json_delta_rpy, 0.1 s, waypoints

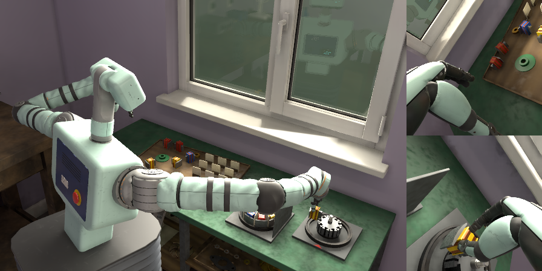R 665 -365 862, 3 -3 -100, 92 40 2, 8, tips 15 26 104, 13 55 105, 5 38 52. L 356 458 970, -1 0 -100, -100 0 1, 81, tips 13 10 103, 18 -89 104, 3 -90 105. Base. Camera -357 -1016 1782, 54 68 -49, 79 -62 1

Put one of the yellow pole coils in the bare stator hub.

{"right": {"position": {"x": 0.5, "y": -0.3, "z": -8.3}, "rotation": {"roll": 0.7, "pitch": 0.3, "yaw": 0.3}, "grip": 0.00, "thumb": {"thumb_x": 1.3, "thumb_y": 24.0, "thumb_z": -10.0}, "index": {"index_x": 3.9, "index_y": -24.3, "index_z": -10.3}, "middle": {"middle_x": 0.0, "middle_y": -0.5, "middle_z": 0.4}}, "left": {"position": {"x": 0.3, "y": 0.2, "z": -0.2}, "rotation": {"roll": 0.0, "pitch": -0.2, "yaw": 0.0}}}
